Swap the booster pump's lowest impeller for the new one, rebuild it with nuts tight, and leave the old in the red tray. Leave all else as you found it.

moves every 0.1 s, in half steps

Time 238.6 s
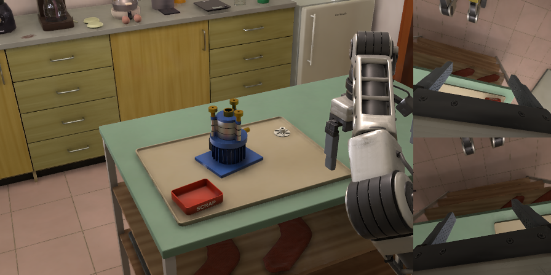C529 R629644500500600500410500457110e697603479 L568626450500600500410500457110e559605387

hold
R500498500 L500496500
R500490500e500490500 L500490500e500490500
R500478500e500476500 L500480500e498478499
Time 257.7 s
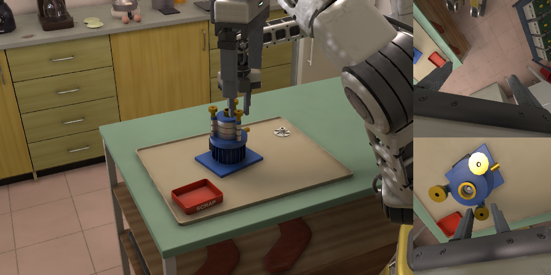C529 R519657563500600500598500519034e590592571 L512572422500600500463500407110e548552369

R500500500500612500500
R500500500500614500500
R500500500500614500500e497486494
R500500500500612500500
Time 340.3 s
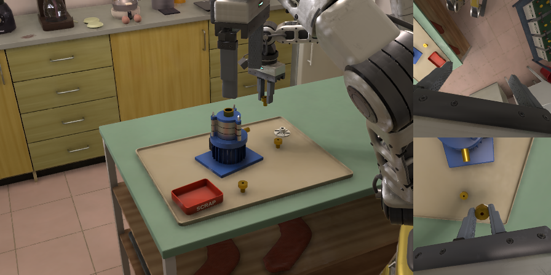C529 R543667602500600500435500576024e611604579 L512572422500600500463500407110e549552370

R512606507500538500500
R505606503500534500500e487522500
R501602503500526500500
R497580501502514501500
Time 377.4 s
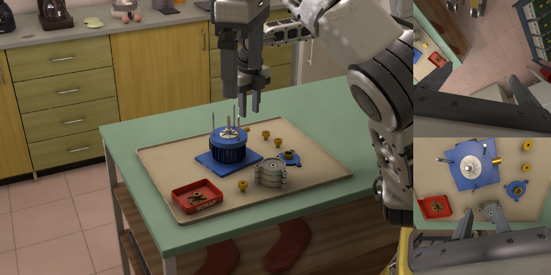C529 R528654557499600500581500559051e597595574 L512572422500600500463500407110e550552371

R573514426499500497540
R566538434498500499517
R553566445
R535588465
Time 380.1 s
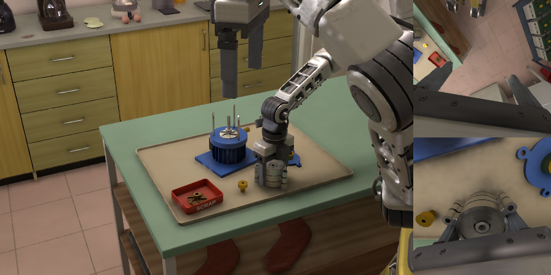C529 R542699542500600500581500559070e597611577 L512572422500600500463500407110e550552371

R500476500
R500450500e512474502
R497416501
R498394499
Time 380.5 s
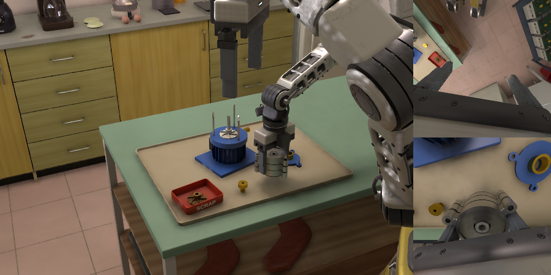C529 R542689542500600500581500559070e600607577 L512572422500600500463500407110e550552371

R496386503
R494388506
R486390513e512460495
R476394523e502460492
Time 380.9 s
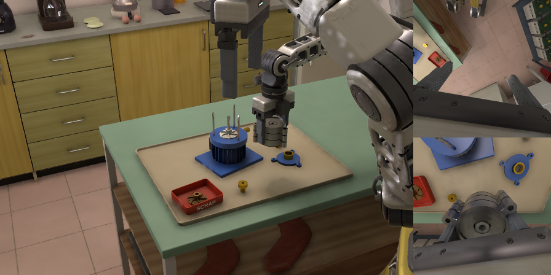C529 R540663544500600500581500559070e604600577 L512572422500600500463500407110e550552371

R460412540e487470491
R444436556e474480490
R432466570e459486487
R426486576
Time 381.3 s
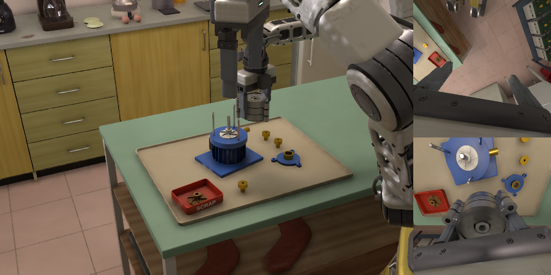C529 R528652557501600499581500559070e599595575 L512572422500600500463500407110e550552371

R423498579
R426500576
R442506560
R460512540
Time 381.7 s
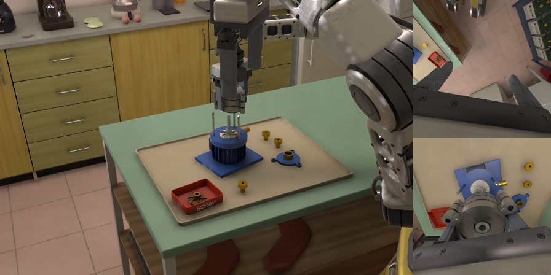C529 R514653571501600499581500559070e587596570 L512572422500600500463500407110e550552371

R480508521504498502500
hold
hold
hold
R500498500
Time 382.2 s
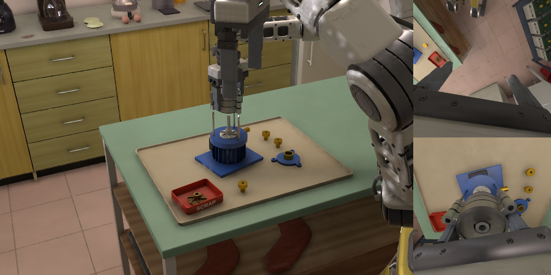C529 R512654573500600500580500560070e584597569 L512572422500600500463500407110e550552371

hold
R500502500
R501504498
R501506498
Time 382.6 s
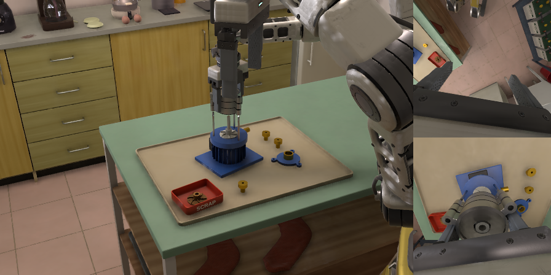C529 R512655572500600500580500560070e584597569 L512572422500600500463500407110e550552371

R500506500
R500506500
R500506500
R500506500
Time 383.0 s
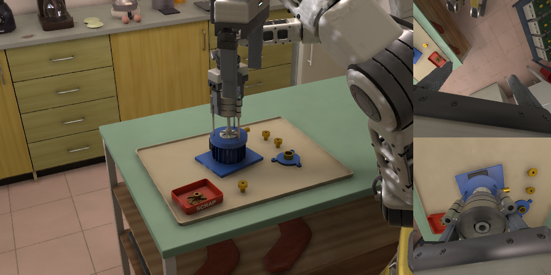C529 R512658573500600500580500560070e584598570 L512572422500600500463500407110e550552371

R500506500
R500506500
R500508500
R500508500
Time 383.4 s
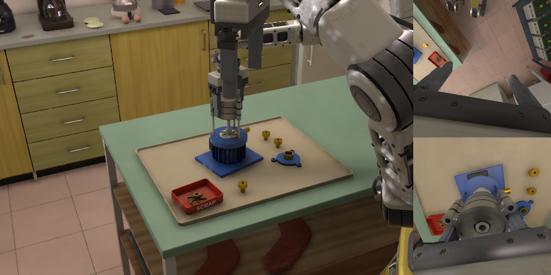C529 R512660573500600500580500560070e584599570 L512572422500600500463500407110e550552371

R500506500
hold
R500502500500500500500
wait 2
R501500498
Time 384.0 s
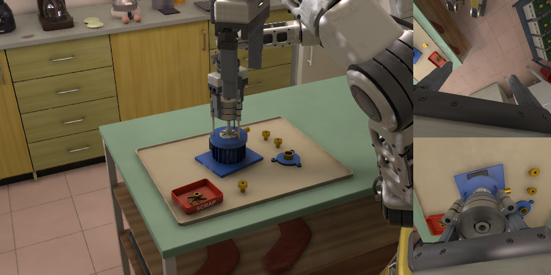C529 R512660573500600500580500560070e584600570 L512572422500600500463500407110e550552371

R501498498
R502498496
R501496498499502502500
R501496498
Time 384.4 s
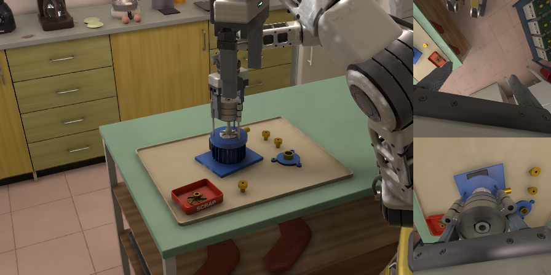C529 R512661572500600500581500559070e584600570 L512572422500600500463500407110e550552371

R500498500
hold
hold
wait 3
R498494499
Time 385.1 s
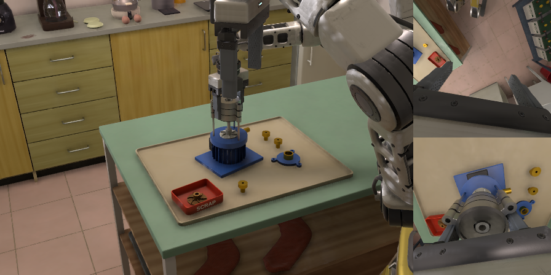C529 R512661572500600500580500559070e584600570 L512572422500600500463500407110e550552371

hold
R501494498
hold
hold
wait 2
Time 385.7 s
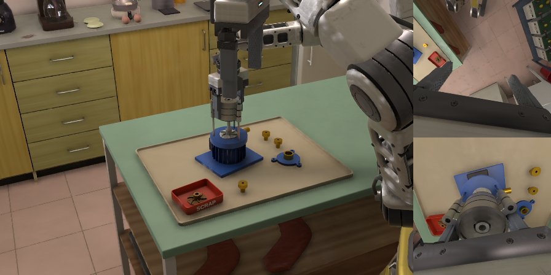C529 R512661572500600500581500559070e584600570 L512572422500600500463500407110e550552371

R500500500
R500506500
R500508500
R500508500
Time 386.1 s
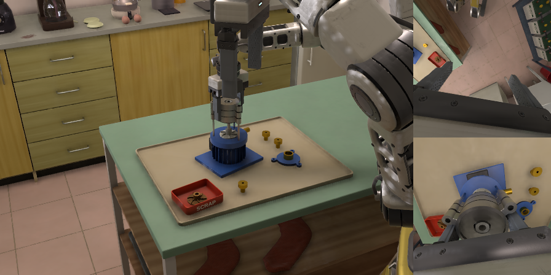C529 R512662572500600500580500559070e584600570 L512572422500600500463500407110e550552371

R501508498
R501508498
R500508500
R500508500
